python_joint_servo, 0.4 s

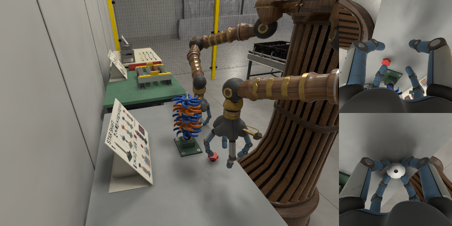R joints 47 79 -119 119 64 -71 -88, 516 -165 19, 0 0 -100, -98 22 0, 51, tips 0 -34 180, 36 0 180, 0 37 180, -35 0 180. L joints 60 90 -109 122 79 -73 -45, 554 278 142, 0 0 -100, 31 95 0, 95, tips 0 62 179, 52 0 179, 0 -52 179, -62 0 179. Torso joints 325. Base. Camera 882 818 669, -16 -87 -48, -98 21 -6
right.servo_j([0.826, 1.375, -2.084, 2.079, 1.120, -1.237, -1.538])
right.gripper.move(0.051)
right.move_thumb(0.000, -0.034, 0.180)
right.move_index(0.036, 0.000, 0.180)
right.move_middle(0.000, 0.037, 0.180)
right.move_ring(-0.035, 0.000, 0.180)
left.servo_j([1.054, 1.578, -1.911, 2.133, 1.384, -1.278, -0.781])
left.gripper.move(0.095)
left.move_thumb(0.000, 0.062, 0.179)
left.move_index(0.052, 0.000, 0.179)
left.move_middle(0.000, -0.052, 0.179)
left.move_ring(-0.062, 0.000, 0.179)
torso.move(0.325)
base.move(0.000, 0.000, 0.000)

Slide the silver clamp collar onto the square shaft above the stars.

right.servo_j([0.825, 1.372, -2.087, 2.075, 1.121, -1.235, -1.541])
right.gripper.move(0.034)
right.move_thumb(0.000, -0.005, 0.162)
right.move_index(-0.005, 0.000, 0.154)
right.move_middle(0.000, -0.004, 0.154)
right.move_ring(0.005, 0.000, 0.154)
left.gripper.move(0.096)
left.move_thumb(0.000, 0.063, 0.179)
left.move_index(0.053, 0.000, 0.179)
